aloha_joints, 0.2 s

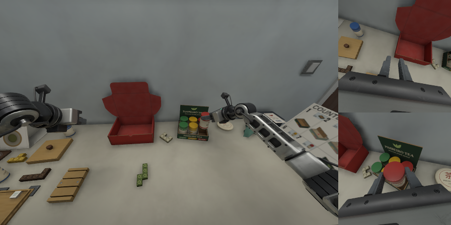R joints 35 44 -24 86 -119 53 -13, 615 -293 979, 71 34 -62, 43 -90 0, 55. L joints 60 68 -55 118 -129 71 49, 522 301 1075, 70 1 -71, 1 -100 0, 22. Torso joints 468. Base. Camera 128 -11 1359, 82 -11 -56, -13 -99 0
[1.051, 1.180, -0.953, 2.065, -2.255, 1.241, 0.857, 0.20, 0.605, 0.762, -0.424, 1.504, -2.076, 0.930, -0.219, 0.50, 0.468, 0.000, 0.000, 0.000]

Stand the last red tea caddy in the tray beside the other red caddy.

[1.051, 1.181, -0.952, 2.065, -2.255, 1.240, 0.857, 0.20, 0.589, 0.738, -0.435, 1.444, -2.072, 0.877, -0.270, 0.45, 0.468, 0.000, 0.000, 0.000]
